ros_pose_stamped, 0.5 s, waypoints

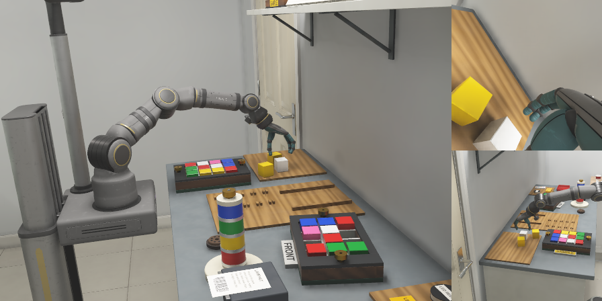R 647 213 992, 0 -18 -98, 100 2 0, 63, tips 13 1 104, 18 76 105, 3 77 105. Base. Camera 211 -1386 1493, 14 95 -28, 98 -16 -7
pose: {position: {x: 0.6470, y: 0.2133, z: 0.9918}, orientation: {x: 0.696, y: 0.713, z: -0.062, w: 0.063}}
gripper: {position: 0.0626}
thumb: {thumb_x: 0.0132, thumb_y: 0.0014, thumb_z: 0.1044}
index: {index_x: 0.0181, index_y: 0.0763, index_z: 0.1053}
middle: {middle_x: 0.0035, middle_y: 0.0768, middle_z: 0.1053}
base: {forward: 0.0000, left: 0.0000, turn_left: 0.000}

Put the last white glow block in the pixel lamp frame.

pose: {position: {x: 0.6479, y: 0.2125, z: 0.9699}, orientation: {x: 0.696, y: 0.712, z: -0.061, w: 0.062}}
gripper: {position: 0.0499}
thumb: {thumb_x: 0.0127, thumb_y: 0.0087, thumb_z: 0.1044}
index: {index_x: 0.0180, index_y: 0.0692, index_z: 0.1053}
middle: {middle_x: 0.0035, middle_y: 0.0697, middle_z: 0.1053}
base: {forward: 0.0001, left: -0.0001, turn_left: 0.000}
